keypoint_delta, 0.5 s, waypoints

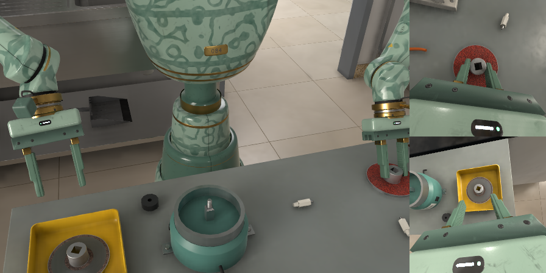R -243 482 496, 21 82 -53, -93 0 -37, 58. L 420 595 657, 9 81 -58, -98 -1 -18, 33. Camera 620, 0 61 80, 100 -1 0

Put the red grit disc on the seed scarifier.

R500500500 L500448500527500506463499493
